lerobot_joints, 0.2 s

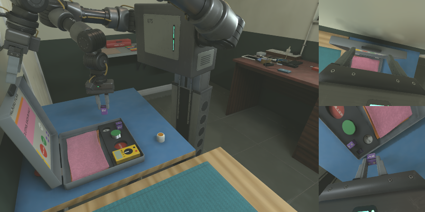R joints 101 12 -113 125 -67 -3 -32, 391 -105 913, 1 0 -100, 79 -62 1, 25. L joints 121 -7 -114 63 -63 19 -31, 667 -35 1156, 40 -12 -91, -29 -96 0, 92. Torso joints 748. Base. Camera 721 606 1329, -60 -63 -49, -72 69 0
{"right_j1.pos": 101.0, "right_j2.pos": 12.1, "right_j3.pos": -113.4, "right_j4.pos": 125.0, "right_j5.pos": -66.9, "right_j6.pos": -3.2, "right_j7.pos": -31.9, "right_grip.pos": 23, "left_j1.pos": 121.1, "left_j2.pos": -7.5, "left_j3.pos": -114.4, "left_j4.pos": 63.0, "left_j5.pos": -63.2, "left_j6.pos": 19.5, "left_j7.pos": -30.8, "left_grip.pos": 84, "t1.pos": 747.9, "forward.pos": 0.0, "left.pos": 0.0, "turn_left.pos": 0.0}

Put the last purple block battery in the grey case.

{"right_j1.pos": 100.8, "right_j2.pos": 9.4, "right_j3.pos": -112.8, "right_j4.pos": 127.1, "right_j5.pos": -67.1, "right_j6.pos": -4.0, "right_j7.pos": -37.2, "right_grip.pos": 0, "left_j1.pos": 121.1, "left_j2.pos": -7.4, "left_j3.pos": -114.4, "left_j4.pos": 63.1, "left_j5.pos": -63.2, "left_j6.pos": 19.4, "left_j7.pos": -30.8, "left_grip.pos": 84, "t1.pos": 747.9, "forward.pos": 0.0, "left.pos": 0.0, "turn_left.pos": 0.0}
